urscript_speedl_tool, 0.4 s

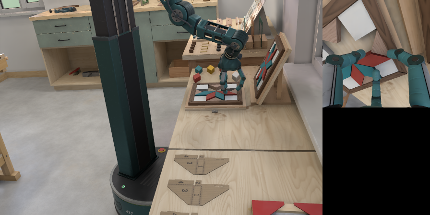R 246 578 1338, -1 100 0, 34 0 -94, 54, tips 0 -36 153, 30 17 153, -30 18 152. Base. Camera 635, -5 43 90, 99 11 0

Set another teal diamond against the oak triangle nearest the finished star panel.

speedl(in_tool([0.020, -0.165, -0.005, 0.00, 0.00, -0.43]), a=5)
rq_move(161)
set_thumb([0.000, 0.000, 0.000])
set_index([0.000, 0.000, 0.000])
set_middle([0.000, 0.000, 0.000])
set_base([0.000, 0.000, 0.000])
